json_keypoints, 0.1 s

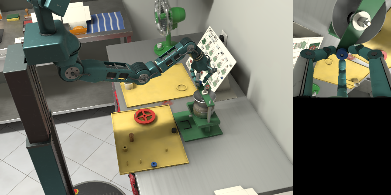R 706 107 235, 0 0 -100, -100 2 0, 34, tips 0 -25 152, 22 13 152, -22 13 153. Base. Camera 188 -1267 1356, 13 75 -64, 98 -20 -4
{"arm": {"points": [705.0, 106.2, 355.3, 732.5, 106.1, 235.4, 678.7, 107.2, 235.2], "thumb": [0.0, -25.1, 152.0], "index": [21.9, 12.6, 152.1], "middle": [-21.9, 12.6, 152.5]}, "base": [0.0, 0.0, 0.000]}

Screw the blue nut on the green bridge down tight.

{"arm": {"points": [705.3, 105.9, 355.5, 728.1, 105.9, 235.6, 683.4, 106.9, 235.4], "thumb": [0.0, -21.2, 152.0], "index": [17.7, 10.5, 152.2], "middle": [-18.0, 9.7, 152.5]}, "base": [-0.1, 0.0, 0.000]}
